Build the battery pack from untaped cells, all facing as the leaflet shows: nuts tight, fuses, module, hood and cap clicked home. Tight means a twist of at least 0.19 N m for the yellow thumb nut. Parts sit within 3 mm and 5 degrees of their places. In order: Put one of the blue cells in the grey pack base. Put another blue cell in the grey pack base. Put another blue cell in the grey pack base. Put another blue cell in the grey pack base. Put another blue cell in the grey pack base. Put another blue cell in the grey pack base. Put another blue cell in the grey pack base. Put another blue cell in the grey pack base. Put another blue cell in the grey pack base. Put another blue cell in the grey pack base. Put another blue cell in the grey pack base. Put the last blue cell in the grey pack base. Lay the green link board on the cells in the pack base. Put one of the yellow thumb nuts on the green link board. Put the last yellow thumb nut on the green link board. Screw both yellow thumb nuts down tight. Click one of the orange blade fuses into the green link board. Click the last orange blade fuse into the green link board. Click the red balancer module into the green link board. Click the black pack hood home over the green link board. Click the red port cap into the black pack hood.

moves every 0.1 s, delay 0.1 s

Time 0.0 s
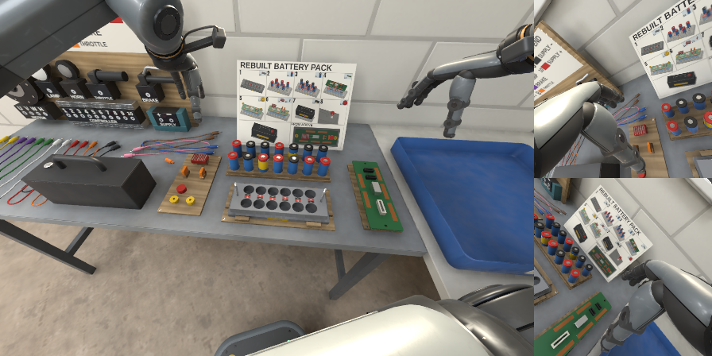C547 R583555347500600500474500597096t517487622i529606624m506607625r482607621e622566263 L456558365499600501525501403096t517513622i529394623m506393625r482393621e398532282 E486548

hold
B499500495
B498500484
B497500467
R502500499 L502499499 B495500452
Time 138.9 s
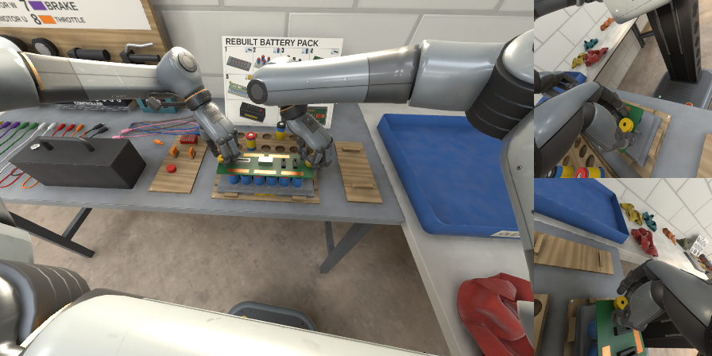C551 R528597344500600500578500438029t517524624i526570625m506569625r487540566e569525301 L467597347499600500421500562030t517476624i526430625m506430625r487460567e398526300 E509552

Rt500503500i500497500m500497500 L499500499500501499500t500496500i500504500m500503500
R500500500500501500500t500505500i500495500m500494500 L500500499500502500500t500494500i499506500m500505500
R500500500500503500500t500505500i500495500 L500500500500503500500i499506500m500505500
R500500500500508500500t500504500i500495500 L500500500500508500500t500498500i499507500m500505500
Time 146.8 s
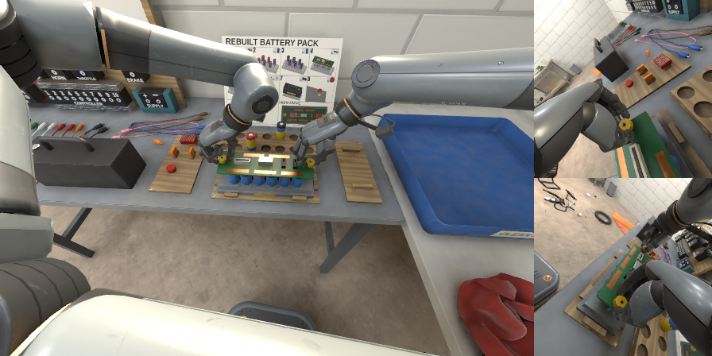C551 R529597343500600500400500499019t516529624i525565625m506564624r486542556e602519281 L467597347500600500600500501019t517473623i525436624m506438624r486457556e421516311 E509552

R501501500500461500500t500499500i500502500m500503500 L500499500500461500500t500501500i500498500m500498500e508509507
R500501502500455500500t500498500i500503500m500502500 L500500501500455500500t500502500i500498500m500497500
R500501502500454500500t500497500m500503500e472518528 L500500501500454500500t500503500i500497500m500497500
R500501501500454500500m500501500 L499501500499455500500t500502500i500498500
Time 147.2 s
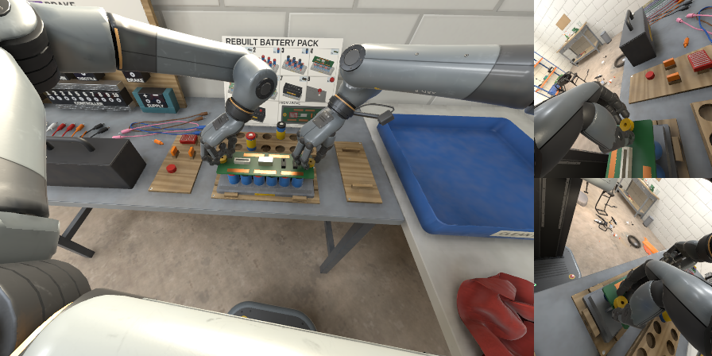C551 R529597343500600500413500451023t516527624i525567625m506567624r486542556e596526289 L467596347500600501587500549023t517474623i525434624m506436624r487458557e423519314 E509552

R499500500500453499500t500498500i500501500m500501500r500499504e466511523 L498501499499454500500t501500500
R499500500500454499500i500501500r500499505 L499500499500454500500t500499500m500497500r500501503
R499499501500454499500t501499500r500499505e468504515 L499500500500455500500t499500500i500499500r500502506
R500500501500455499500r500499506 L499501500500455500500t499500500r500502506
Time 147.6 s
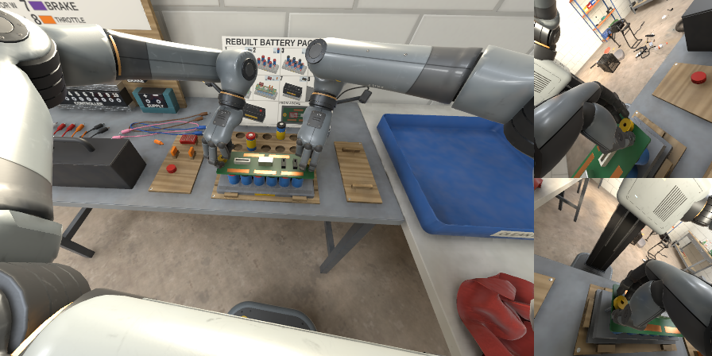C551 R529598343499600500466500406027t516525624i526569625m506569624r487541560e583531298 L467597347500600500534500594026t517475623i525432624m506433624r487458558e420525314 E509552

R500500501500455499500r500499505e477501508 L499501499500455500500i500499500m500499500r500501505e475501487
R499500501501454499500e481497505 L499500499500454500500r500500504
R499499500501453499500e484487501 L500500499500454500500i500499500
R499498500501454499500r500500501e489484499 L500500499500455500500
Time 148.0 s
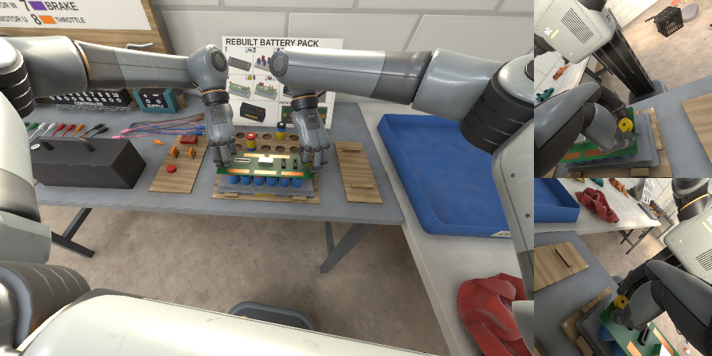C551 R528598344499600500534500406028t517524624i526569625m506569624r487540566e572531302 L467597347499600500465500594028t517475623i526431624m506431624r487460565e409526309 E509552

R499498500501460499500 L500500499501460500500
R500499500500477499500 L500500499501477499500
hold
hold
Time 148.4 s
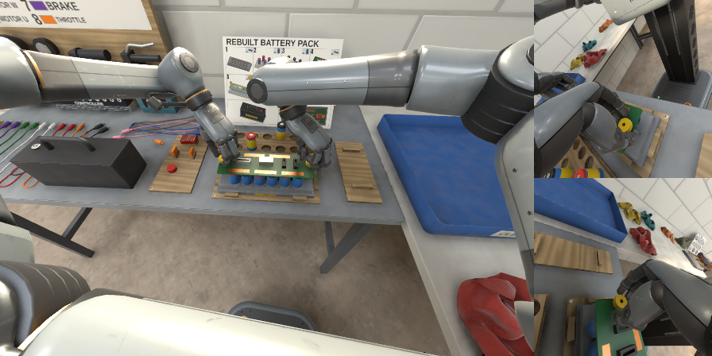C551 R528597344500600500579499438028t517524624i526569625m506569624r487540567e570527302 L467597347500600500421500562028t516475623i526431624m506431624r487460566e399526301 E509552

hold
hold
R500500498t500502500i500499500m500499500 L499500498m500501500
R500500498500501500500t500506500i500495500m500495500 L499500499500501500500t500496500i500504500m500505500
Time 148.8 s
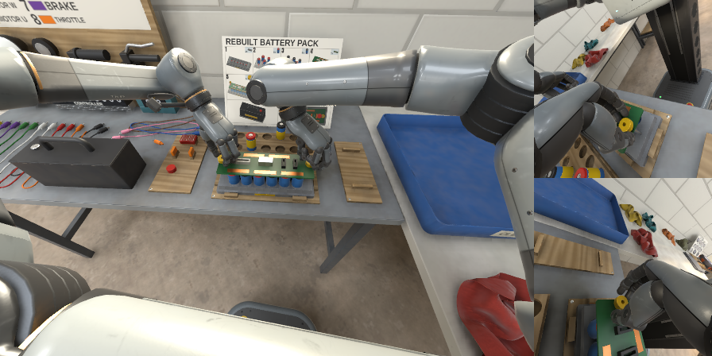C551 R528597344500600500578499438028t517524624i526569625m506569624r487540567e570527302 L467597347500600500421500562028t516475623i526431624m506431624r487460566e399526301 E509552

R500500500500503501500 L500500500500503500500
R500500501500508500500t500506500i500495500m500495500 L500500500500508500500t500496500i500504500m500505500
R501501500500526500500t500501500i500498500m500499500e499503501 L500500500500526500500t500501500i500504500m500505500
R501501500500544500500t501508498i500496499m500497499r500500499 L500500500500544500500i500504500m500499500
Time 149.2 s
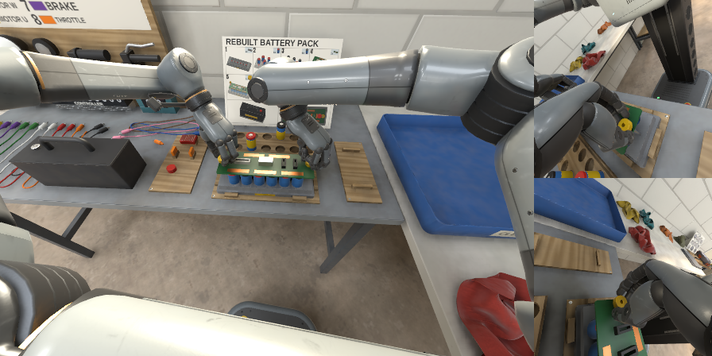C551 R528597344500600500571500429020t517529624i525566625m506565625r487540567e570528302 L466597347500600500429500571021t517473623i525435624m506435625r487460566e402526304 E509552

R502501501500551500500t502515495i499492497m500494497r500500497e507503499 L501500501500551500500i500504500
R502501500500552500500t502518494i499490497m500492497 L501500501500552500500i500502500
R502500498500553500500r500500497e523498493 L501499500501553500500t501493499i500502499m500505499e532494516
R502500498500552500500t503518494i499490497m500492497r500500497 L501499500501552500500t501486497i500505498m500509498r500500497
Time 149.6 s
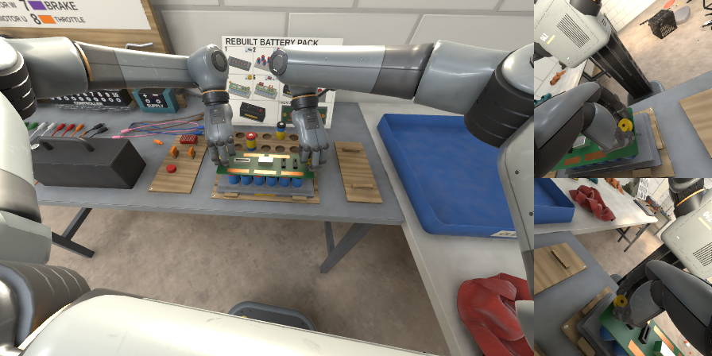C551 R528597343500600500511500401017t516531623i525565625m506564624r487540564e573529301 L467597347501600500489500599022t517474623i525437625m506434625r487460566e412527311 E509552

R501500498500552500500r500500497 L501499500501552501500t502482495i499508497m500510496
R501500498500552501500r500500497 L501499500501552501500t501483495r500500497
R501500498501553501500 L501498499501553500500i499509498m500509497r500500497e512484499
R500500498501553500500t504518494r500501497e542496470 L501498499501554500500r500500497
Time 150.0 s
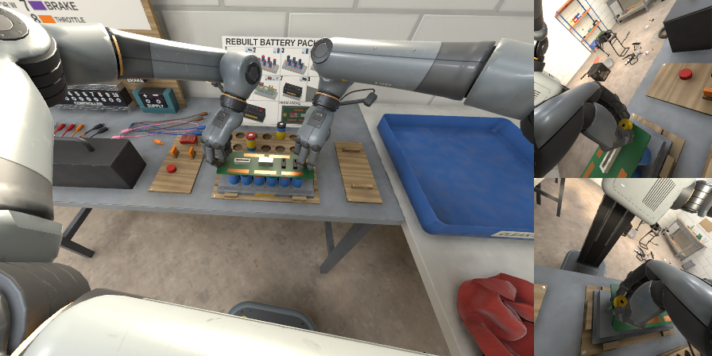C551 R529598343501600500436500423016t516531623i525564624m506563624r487540561e588527295 L467597347500600500563500577017t518471623i525438624m506438624r487460563e422524314 E509552

R500500498500553500500 L501499499500553500500t500483495r500500497
R500500497500549501500 L501499499500550500500r500500497
R499499497501529501500r500501499e513485480 L501499498501531500500
R499499498501510500500
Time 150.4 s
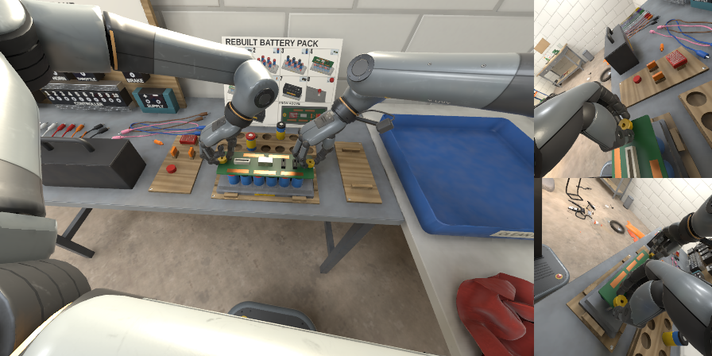C551 R529598343500600499400500492016t517531623i525565624m506563624r487541558e603523282 L467597348500600499600500509017t518471623i525438625m506438625r487460559e421517312 E509552

L500499499500501499500r500499499
hold
Lt500486496i500507498m500507497r500499499
Rt502514496i499493498m500494498r500501499 Lt500491498i500504499m500504498
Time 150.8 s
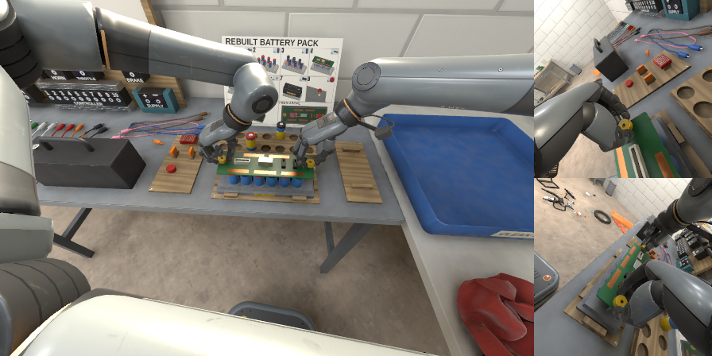C551 R529597343500600500400500501016t517531623i525564624m506563624r487542557e604521280 L467597348500600500600500500017t517472623i525438625m506438625r487459558e421516311 E509552

R499500498500499500500t501505499i500498499m500498499r500501500 L501499498t500497499i500501499m500502499
R499500498500495500500t500499500i500501500m500501500r500499500 L501499498500496500500t500501500i500499500m500499500r500501501
R500500498500479500500t500499500r500499501 L500499498500480500500t500501500
R500500499500463500500t500499500i500502500m500502500e484517523 L500499499500463500500t500502500i500499500m500498500
R500501501500456500500t500499500i500503500m500502500 L500500501500455500500t500502500i500498500m500498500e506511507
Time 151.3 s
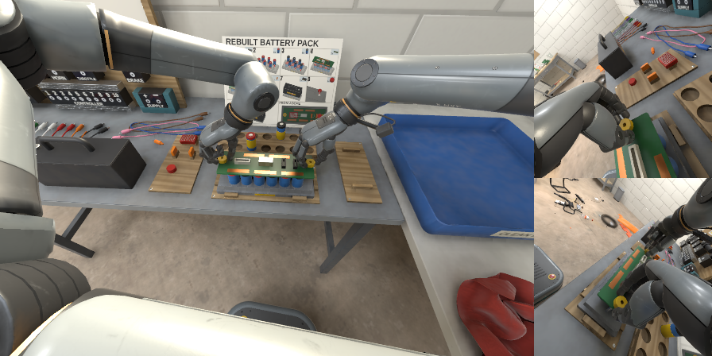C551 R529597343500600500402500479021t516528624i525565624m506565624r487542557e600526286 L467596347500600500598500521021t517474623i525436625m506437625r487459558e422519313 E509552

R500501502500454500500t500497500i500504500m500504500 L499501501500454500500t500504500i501495500m500494500r500500501
R500500501500454500500i500502500m500503500e469514526 L499500500500455500500t500502500i501495500r500500504
R500499500500454500500r500499502 L499500499500454500500i500497500r500501506
R500500501500454499500t500499500m500501500r500499505e466508520 L499500499500454500500r500500506
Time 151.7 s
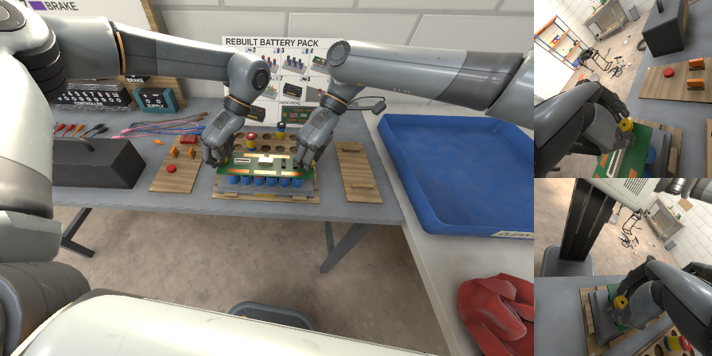C551 R529598343499600500432500426027t517526624i526569624m506568624r487542558e591531294 L467597347500600500567500574029t517476623i526431625m506431625r487460560e422523314 E509552

R500501501500454499500t500499500r500499505 L499501500500455500500r500500504
R499499501500454499500r500499506e471503512 L499501500500455500500
R499499501500454499500e473497509 L500500500500454500500r500500501e476502488
R499499501501455499500r500500503e476487505 L499500499500455500500r500500501
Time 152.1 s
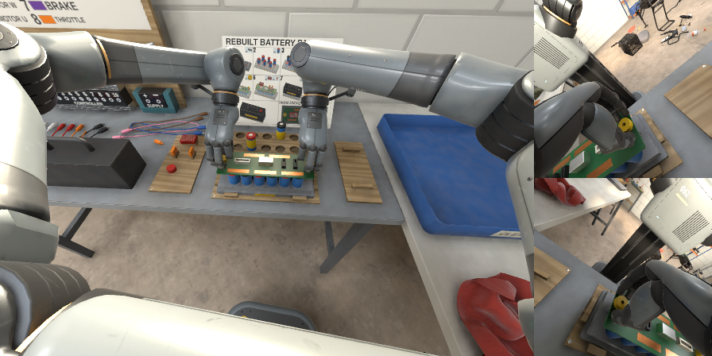C551 R529598343499600500497500400028t517525624i526569624m506569624r487540564e578534301 L467597347499600500503500600030t517477623i526430625m506430625r487460566e415527313 E509552

R499499500501454499500e482485502 L499500499500455499500
R499499500501454499500i500501500e486482499 L499500499500454499500
R499499500501457499500 L500500499500457500500
R500499500501473499500 L500500499500474500500
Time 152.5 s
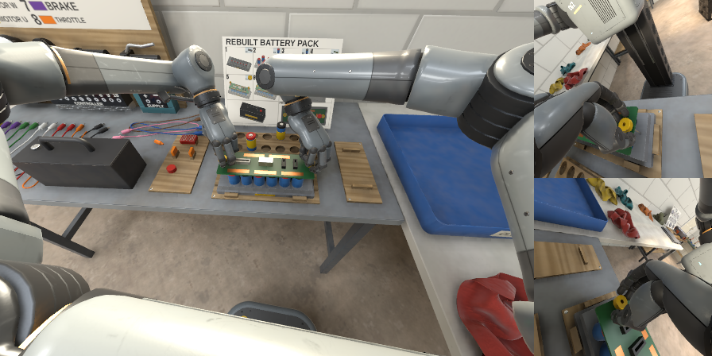C551 R528598344499600499562500421028t517524624i526569624m506569624r487540566e570528302 L467597347500600500438500578030t517477623i526430625m506430625r487460567e403527305 E509552

L501500499501491499500
hold
hold
hold
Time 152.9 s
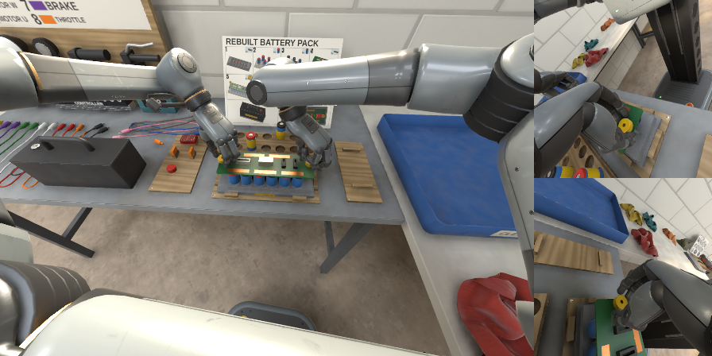C551 R528597344500600500579500438029t517524624i526570624m506569624r487540566e570526302 L467597347500600500421500562030t517477623i526430625m506431625r487460567e398526300 E509552

hold
Rt500506500i500496500m500496500 Lt500495500i499506500m500505500
R501500500500501500500e498497500 L500500500500502500500
R501500500500503500500t500505500i500496500m500495500 L500500500500503500500i499507500m500506500
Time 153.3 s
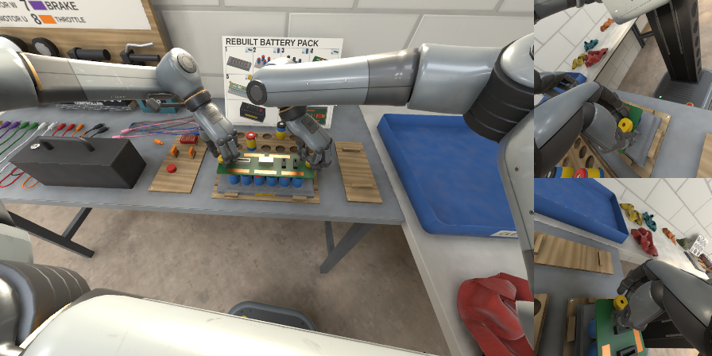C551 R528597344500600500578500438027t517526624i526569624m506568624r487540566e570526302 L467597347500600500421500562027t517475623i525432625m506432625r487460567e398526300 E509552

R500500500500508500500i500496500m500495500 L500500500500508500500t499501500i499507500m500505500
R500500500500526500500t501500500i500496500m500501500 L500500500500525500500i500502499m500506500
R501501500500543500500t501505499i500499500m500498499e502505501 L500500501500543500500t500494498i500504498m500503498r500500499
R501502500500551501500t501513497i500496499m500495498r500500498 L500500502500551500500t501487497i499507497m500505497r500500497
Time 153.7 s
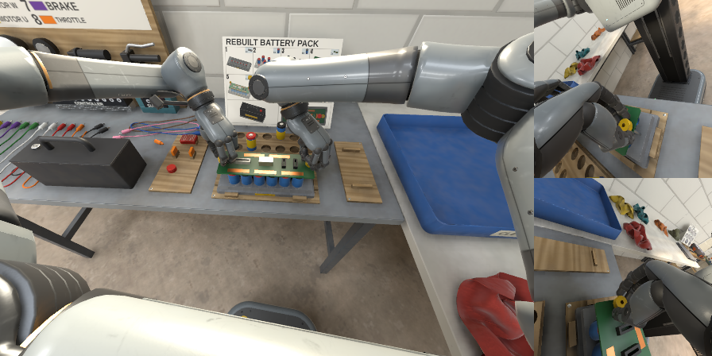C551 R529597344500600500558500418021t517528624i525565625m506566625r487540566e570527302 L467597347501600500442500581020t517474624i525437625m506438625r487460567e405527307 E509552

R501501499500553501500t502519494i499493498m500491497r500500497e515502496 L499500501501553500500t501486497i499508498e533497521
R500500499500552500500t502518494i499492497r500500497 L499499500501553500500t501486497i499510497m500506497r500500497
R500500498500552500500t502518494i499491497m500490496r500500497e527496490 L500499500501552501500t501485496i499511497m500507497r500500497
R500500498500552501500r500500497 L500499500500552501500t502484495r500500497
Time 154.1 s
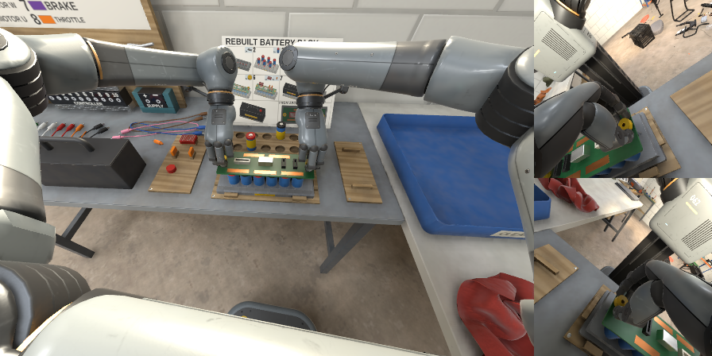C551 R529598344501600501491501400017t516531623i525565625m506565624r487540564e576528300 L467597347501600500509500600017t517471623i525438625m506438624r487460564e415526313 E509552

R500500498500553501500m500491497r500500497e542501480 L500499500500553500500m500508497r500500497
R499500498500553500500r500500497e545505475 L500499500501553500500r500500497e511484499
R499499499500552500500 L500498499501553500500
R499499499500552501500r500501498e532484468 L500499499500553500500m500507497r500499498
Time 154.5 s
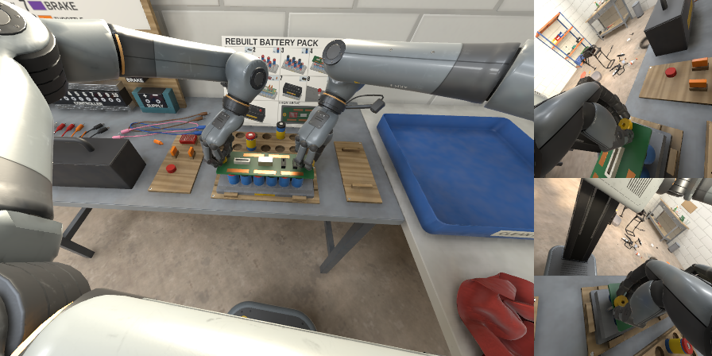C551 R529598343501600500422501438017t516531623i525564624m506564624r487540560e593527292 L467597347500600500578500563017t517471623i525438625m506438624r487460560e422522314 E509552

R498499499500549501500 L500499499500549500500
R499499499500531501500 L500498499500530500500
Rt503519494r500501499 L500499499500510500500r500499499
R499499500500501500500 L500499500
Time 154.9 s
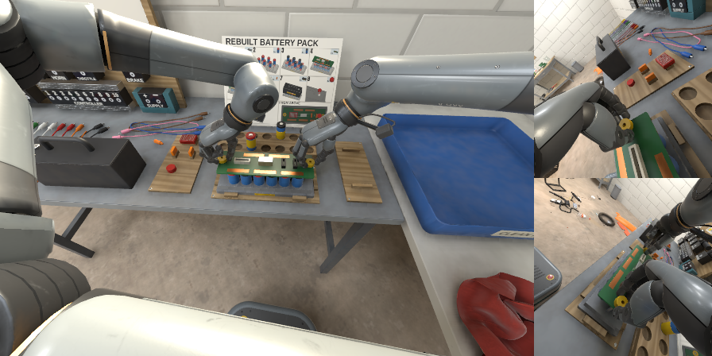C551 R529597343500600500400500500017t515531623i525564624m506564625r487541558e603520280 L467597348499600500600501500017t518471623i525438625m506438624r487459558e421516311 E509552

R499499500 Lt500487496i499509497m500505498r500499499
Lt500489497i499508497m500504498r500499499
Rt503514496i500494499m500493498r500501499 Lt500491498i500506498m500503499
Rt501505499i500498500m500498499r500500499 Lt500497499i500502499m500501499
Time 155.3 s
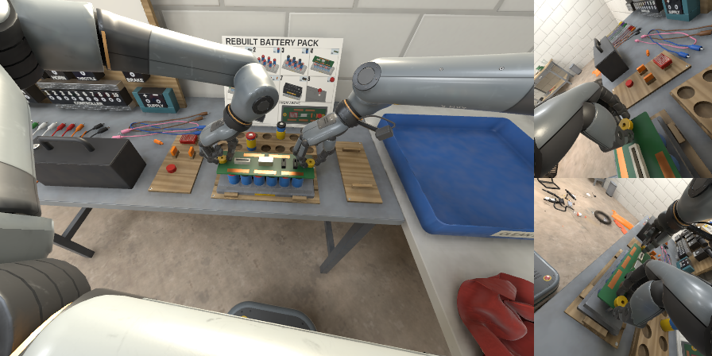C551 R529597342500600499400500500017t516531623i525564624m506564625r487542557e603520280 L467597347499600500600501500017t517472623i525438625m506438624r486458556e421516311 E509552

R499500500501496500500t500499500i500501500m500501500r500499500 L500498499500496499500t501500500i500499500m500500499r500501501
R499500500501479499500t500499500m500501500r500499501e491509513 L500498499500480499500t500501500i500499500m500499500e506502504
R500500501500462499500t500499500i500502500m500502500r500500501 L500499500500463500500t500502500i500499500m500499500
R500501501499456500500t500499500i500502500m500502500e477519528 L500501501499456501500t500502500i500498500m500498500
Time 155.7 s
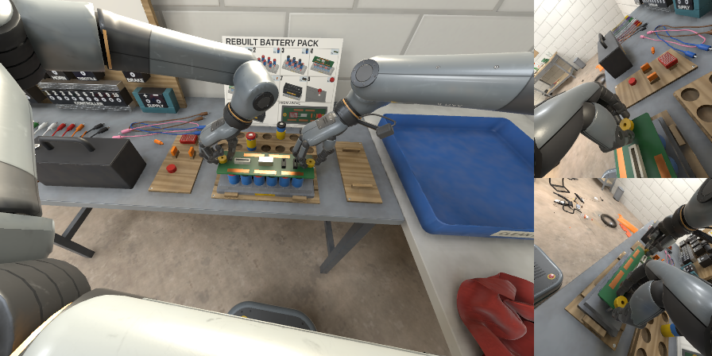C551 R529597343500600501401500486020t516528624i525565624m506565625r487542557e602522283 L467596348500600500599499514020t517473623i525436625m506437624r487458557e422517312 E509552

R500501502499454500500t499497500i500504500m500504500 L499501501499454500500t500504500i501495500m500494500r500500501
R499500501499453500500i500502500e467514527 L499501500500454500500t500503500i501494500m500494500r500501505
R499500500500454500500t500497500r500499503 L499500499500454500500t500501500i500497500m500496500r500502506
R500499500500454500500i500501500r500499505e467506519 L499500499500454500500m500499500r500501506
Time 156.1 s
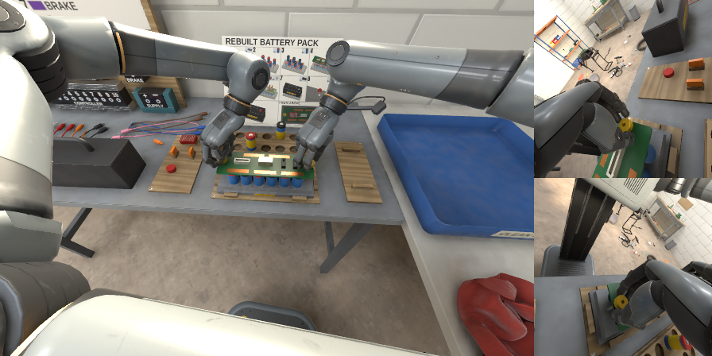C551 R529598343500600500432500427027t516526624i525568624m506569625r487542558e591530294 L467597347500600500567500574029t517477623i526431625m506431624r487459559e422523314 E509552

R500500501500453499500t501499500r500498506 L499500499500455500500r500500505
R499499501500453499500r500499505 L499501500500455500500
R499499501500454499500r500500504e475502509 L499501500500454500500e476503488
R499499501500454499500e477491505 L499500499500454500500
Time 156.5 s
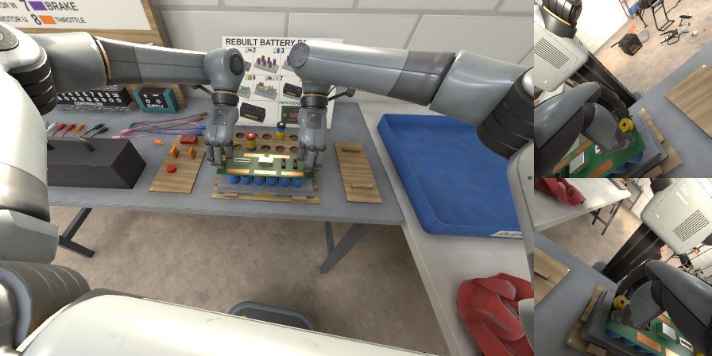C551 R529598343499600500496500400029t516524624i526569624m506570625r487540564e578533301 L467597347499600500504500600030t517476623i526430625m506430624r487460566e415527313 E509552

R499499500500454499500e481486502 L500500498500454500500
R500499500501454499500 L500500498500455499500
R499499500501457499500e493483497 L500500499500458499500
R499499500500473500500 L500500500501474499500
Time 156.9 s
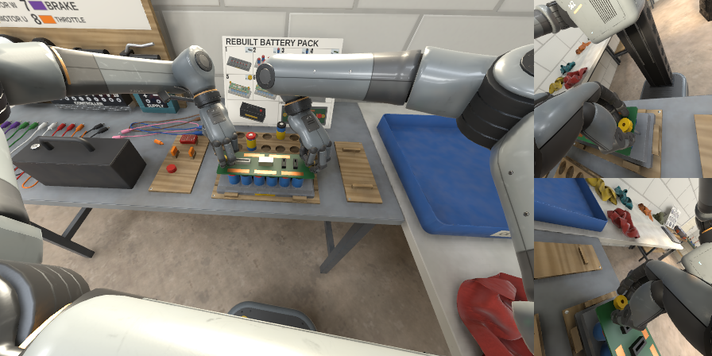C551 R529597344500600500561500421029t516524624i526569624m506570625r487540566e571530302 L467597347499600500438500579030t517476623i526430625m506430624r487459566e403527305 E509552

Re497491498 L500500499501491499500
hold
hold
hold
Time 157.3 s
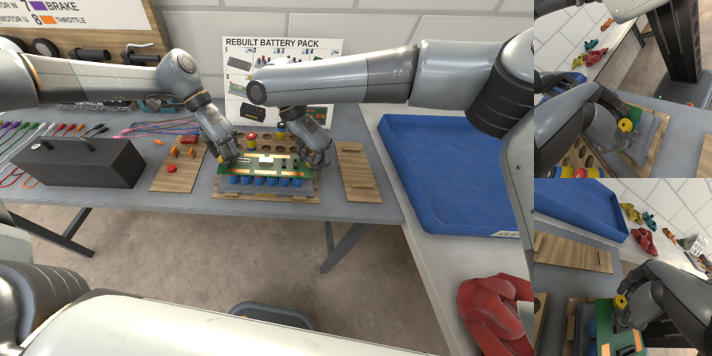C551 R528597344499600500578500438029t516524624i526569624m506570625r487540566e569525301 L467597347500600500421500562030t517476623i526430625m506430624r487459566e398527301 E509552

L500500499500500500500
Rt500506500i500496500m500494500 Lt500496500i499506499m500505500
R501500500 L500500500500501500500
R502500500500502500500t500506500i500496500m500494500 L500500500500503500500t500496500i499506500m500505500
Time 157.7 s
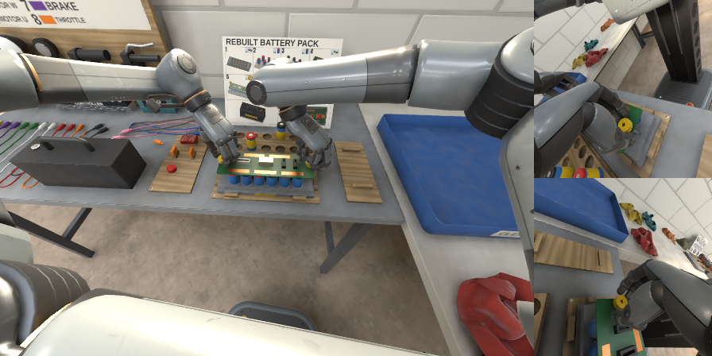C551 R528597344500600500578500438024t517527624i525568625m506567625r487540566e569525301 L467597347500600500421500562025t517474623i525433625m506433624r487459566e398527301 E509552

R501500500500504500500t500506499i500501500m500500499 L500500500500504500500t500497500i500504500m500505500
R500500500500516500500t501505499i500499500m500497499 L500500500500515500500t500501500i500499500m500502500
R501501500500535500500t502511497i500495499m500494498r500500498 L500500501501535500500t500494499i500502499m500502499
R502501500500548500500t502517494i499491497m500490496r500500497e505505500 L501500501500549500500t501487497i500506498m500505497r500500497
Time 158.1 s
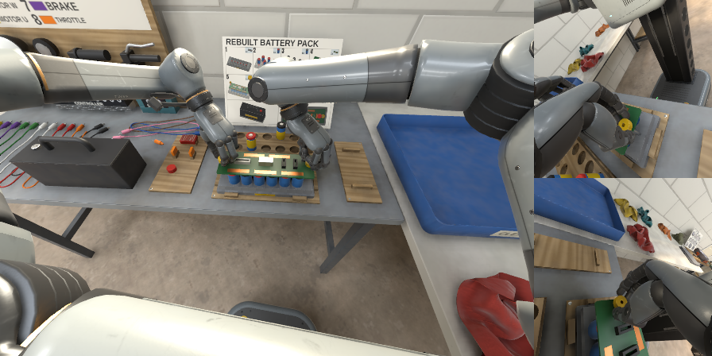C551 R528597344500600500570500429020t516530624i525567625m506566625r487540566e569526302 L467597347501600500429500571021t517473624i525436625m506436625r487459566e400527303 E509552

R503501500500553500500t503518494i499491498r500500497 L501500501500553501500t501483495i499509497m500508496e536497523
R502500499500553500500t503519494i499491498m500491497r500500497 L501499500500552500500r500500497
R502500498500552500500r500500497e525496491 L501499499500552500500t501484495i499509497m500509497r500500497
R501501498500553500500r500500497 L501498499501553500500i499509498r500500497
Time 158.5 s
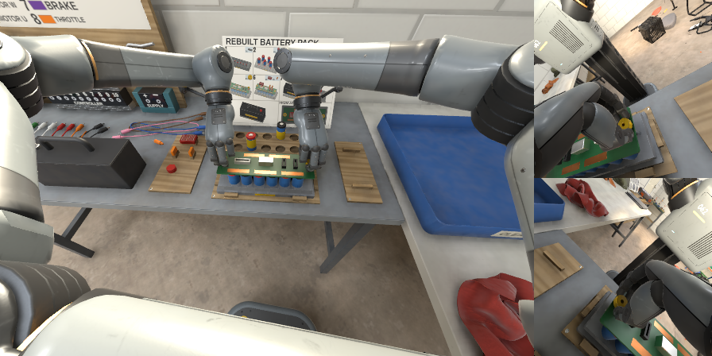C551 R529598343500600500492500400017t515531623i525565625m506563624r487541562e577526299 L467597347501600500508500600017t517470623i525437624m506437624r487459563e417526313 E509552

R501501498500554500500t504519494r500500497e542503482 L501498499501553500500r500500497
R501500498500554501500e548508477 L501498499501554501500r500500497
R501500498500553501500r500501498 L501498499501553501500
R500500498500553500500e535485469 L501499499501552500500r500499498e502483494
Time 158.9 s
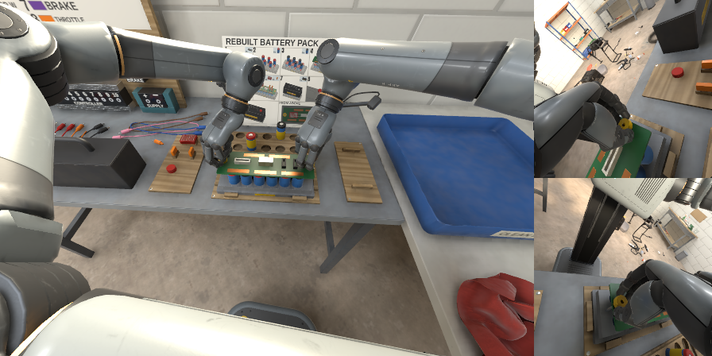C551 R529598343500600500422500437017t515531623i525565625m506563625r487541559e594527290 L467597347500600500578500563017t517471623i525437625m506437624r487459559e422522314 E509552

R499500498500553500500 L500499499500553499500
R499500497501540501500t504519494i499491497r500501499e518479473 L500498498500541500500
R499500498501519501500 L500498498501520500500m500507497r500499499
L500499499
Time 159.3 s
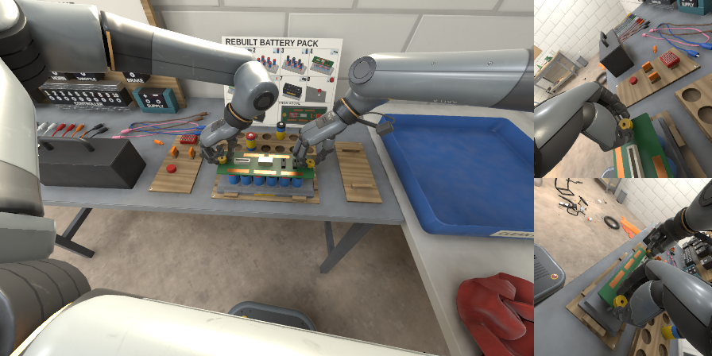C551 R529597343500600500400500498017t515531623i525565624m506563625r487542557e602519280 L467597348500600500600500501017t518471623i525437625m506438624r487458558e421517311 E509552

hold
R499500499500500500500
Lt499486496
Lt500484495
R499500498t502510498i500496499m500496499 Lt500492498i500505499m500504499
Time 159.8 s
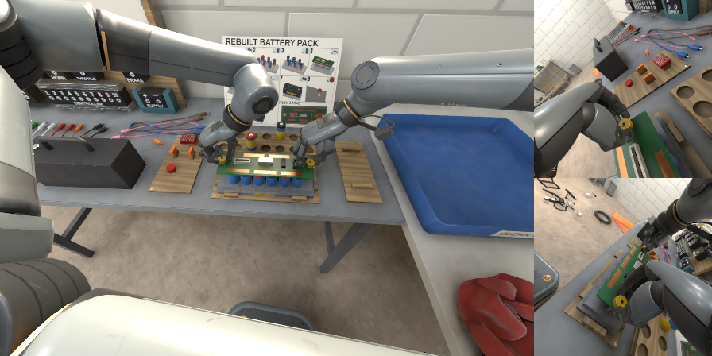C551 R529598343500600500400500500017t516530624i525564624m506563625r486542557e602519280 L467597347500600500600500500017t518471623i525437625m506438624r486458557e421516311 E509552

R499500498500499500500t500501500i500500501m500499500 L500499499500499500500t501500500i500500501m500501500
R499500499500488500500t500499500i500501500m500501500 L499499499500488500500t500501500i500499500m500499500
R500501499500470500500t500499500i500502500m500502500 L499499499500470500500t500501500i500498500m500498500
R500501500500458500500t501499499i500502499m500502499e481519526 L500500500499458500500t500501499i500498499m500498499
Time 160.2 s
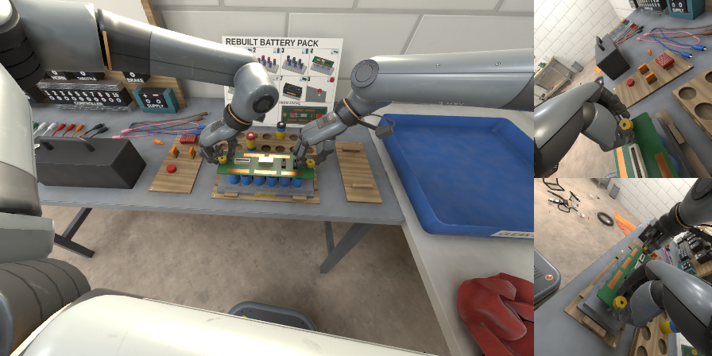C551 R529597343500600500400500493020t515528624i525565625m506564625r486542557e602520282 L467597348500600500600500507020t518473624i525436625m506437625r486458557e421517312 E509552

R500501501500455500500t500498500i500503500m500502500 L500500501499455500500t500501500i500498500m500497500
R499500501500454500500t501496500i500504500m500505500r500499503e470514526 L499501500500455500500t500503500i500497500m500497500e499511504
R500499501500454500500i500502500m500504500r500498506 L499501499500455500500t500502500i500496500m500496500r500501502
R500499501500454499500t501498500m500502500r500498506e466509521 L499500499500454500500r500501505
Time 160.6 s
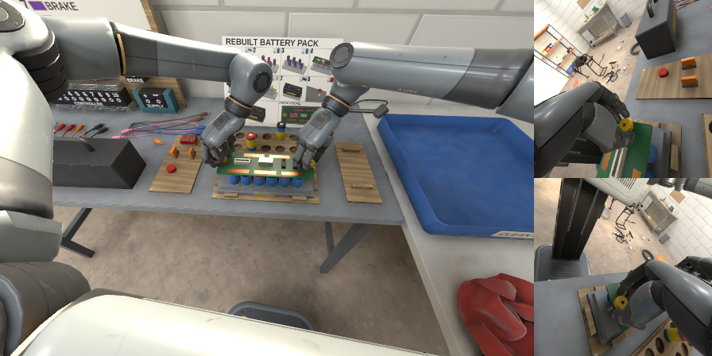C551 R529598343499600500426500433026t516526624i525569624m506568625r487542558e592528292 L467597347500600500574500568025t518475623i525433625m506434624r486458557e422523314 E509552

R500500501500454499500r500499505 L499500500500454500500t499500500r500502506
R499499501500454499500r500500504e469504514 L499500500500454500500r500501506
R499500501500454499500 L499500500500455500500r500501505
R499499501501454499500e478500507 L499500499500455500500r500500503e475501487
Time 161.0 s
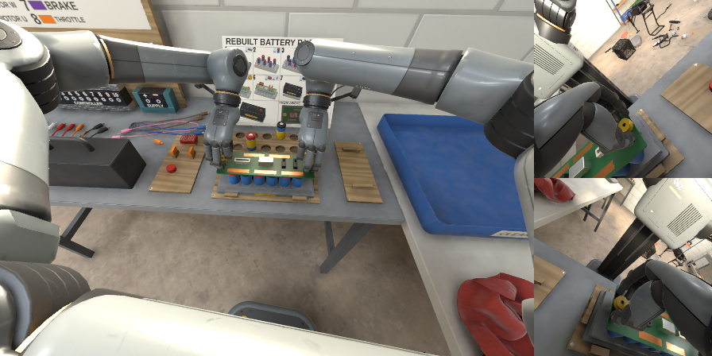C551 R529598343499600499496499400029t517524624i526569624m506570625r487540566e576532301 L467597347499600500503500600029t517476623i526430625m506431624r487460564e414527312 E509552

R499499501501454500500e480489504 L500500499500455500500
R499499500501454499500e484484501 L500500499500454500500
R499499500501455499500 L499501499500454499500
R499499500501464499500e498493499 L500500499501464499500
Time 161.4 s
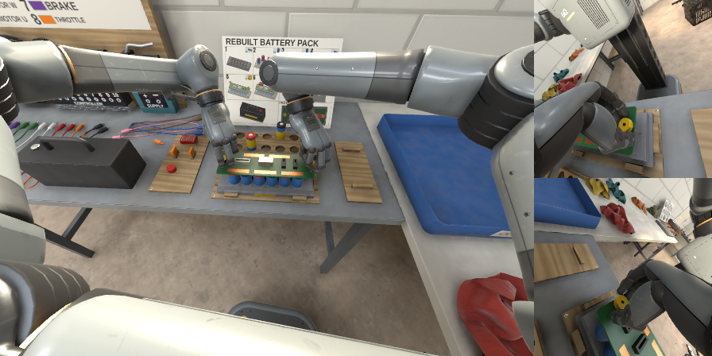C551 R528598344499600500554500416029t517524624i526569624m506570625r487540566e571529302 L467597347499600500446500584029t517476623i526430625m506431624r487460566e405527306 E509552

R500499500501483500500 L500499499501484499500
R501499501500496500500
L501501501500500500500
hold
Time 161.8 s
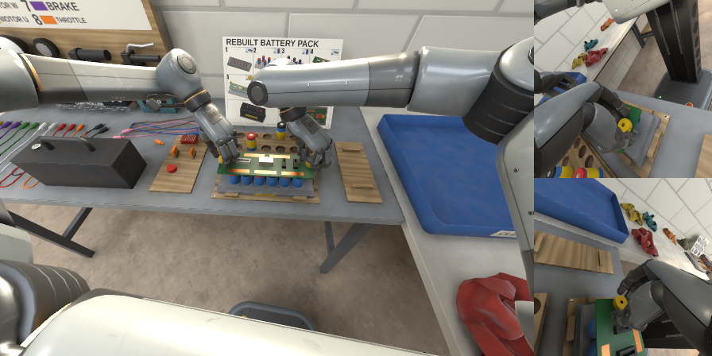C551 R528598344500600500579500438029t517524624i526569624m506570625r487540566e570528302 L467597347500600500421500562029t517476623i526430625m506431624r487460566e398527301 E509552

L500500499
R500500499t500506500i500496501m500495500 Lt500496501i499506500m500504501
R500500499 L500500500500501500500t500496500
R500500499500502500500t500505500i500495500m500494500 L500500500500503500500t500495500i499506500m500505500
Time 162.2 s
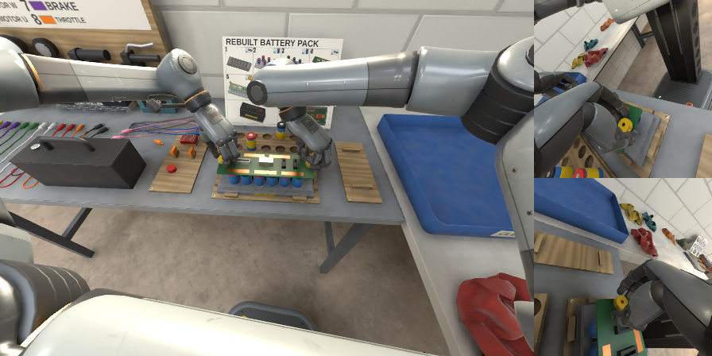C551 R528598344500600500578500438027t517525624i525568625m506568625r487540566e570528302 L467597347500600500421500562027t517475624i525432625m506432625r487460566e398527301 E509552

R500500500500504500500t500505500i499493500m500499500 L500500500500504500500t500495500i499506500m500506500
R500500500500512500500t501508498i500494498m500496498 L500500500500511500500t500499500i500501500m500506500
R500501500500524500500t503524491i499487495m500488494r500500498 L500500500500523500500t501491497i500505498m500504498
R500501500500523500500t505537482i498480492m500482491r500500497 L500501501500524500500t502474491i499514495m500511494r500500498
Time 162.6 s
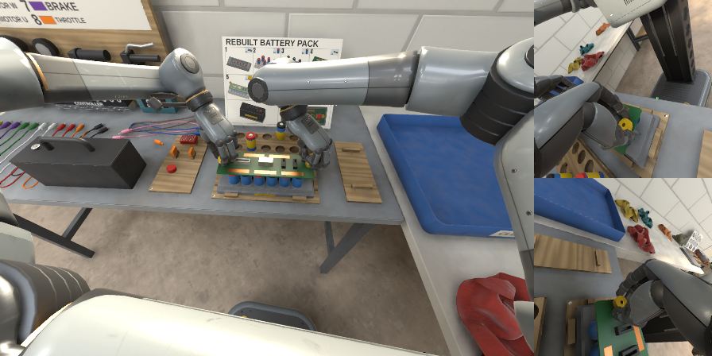C551 R528598344500600500569500427018t516530624i525564625m506564624r487540566e570529302 L467597347500600500431500572020t517473624i525436625m506437626r487460566e402527304 E509552

R500500500500512500500t504530487i499484494m500486494r500500497 L500500501500513500500t503467487i499517494m500514492r500500497
Rt505531486i499482493m500485493r500500497 Lt503466485i499518493m500516492r500500497
Rt505531486m500484493r500500497 Lt504463482i498520492m500518491r500500497
Rt505534484i498480493m500483493r500500497 Lt504461480i498521491m500519490r500500497
